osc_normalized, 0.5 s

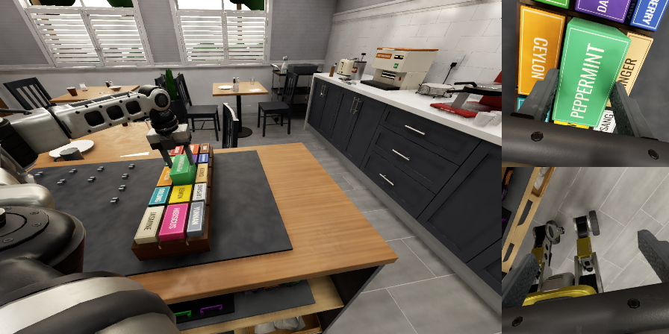R 291 -179 266, 0 0 -100, 0 -100 0, 110. L 378 526 138, 9 -3 -100, 70 -71 8, 57. Base. Head 35 35. Camera 112 51 469, 66 47 -58, 58 -81 0

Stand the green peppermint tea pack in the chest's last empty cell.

[0.000, 0.000, 0.000, 0.000, 0.000, 0.000, -1.00, 0.011, -0.009, -0.096, 0.019, 0.078, 0.001, 0.01, 0.000, 0.000, 0.000, 0.000, 0.000]
